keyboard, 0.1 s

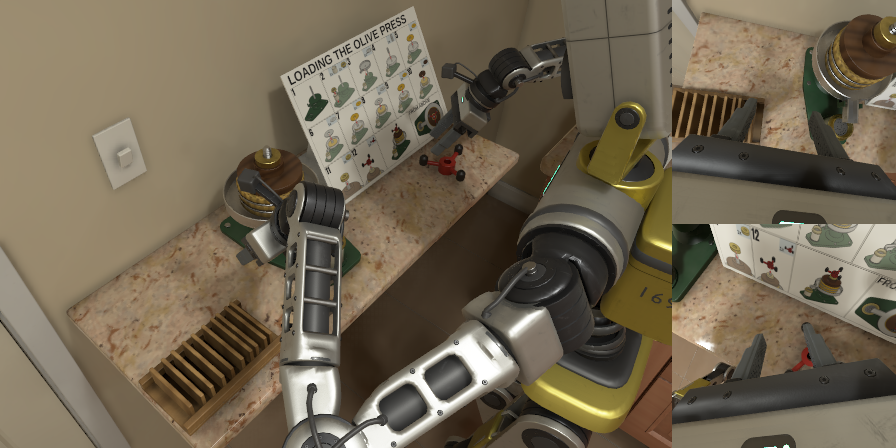R 209 718 958, -55 83 5, 8 0 100, 50. L -119 641 591, -43 79 44, 71 0 70, 70. Base. Camera 827, -1 71 70, 100 1 0

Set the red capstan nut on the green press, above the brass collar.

R> d15 f8 w7
